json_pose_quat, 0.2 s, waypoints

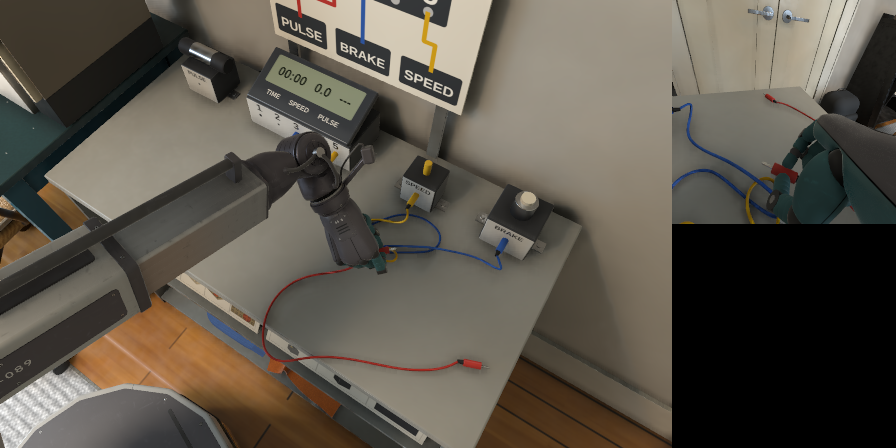R 739 -51 50, 42 -17 -89, -42 -91 -3, 0, tips 18 37 104, 19 58 104, 7 32 70, -8 29 64, -17 31 56. Base. Camera 456 -329 827, 29 42 -86, 79 -61 -3
{"arm": {"position": [0.739, -0.051, 0.050], "rotation": [0.037, 0.949, -0.211, 0.231], "gripper": 0.000, "thumb": [0.018, 0.037, 0.104], "index": [0.019, 0.058, 0.104], "middle": [0.007, 0.032, 0.070], "ring": [-0.008, 0.029, 0.064], "little": [-0.017, 0.031, 0.056]}, "base": [0.000, 0.000, 0.000]}

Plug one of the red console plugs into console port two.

{"arm": {"position": [0.733, 0.002, 0.052], "rotation": [0.017, 0.961, -0.150, 0.230], "thumb": [0.018, 0.045, 0.098], "index": [0.021, 0.048, 0.098], "ring": [-0.009, 0.029, 0.062], "little": [-0.016, 0.031, 0.057]}}
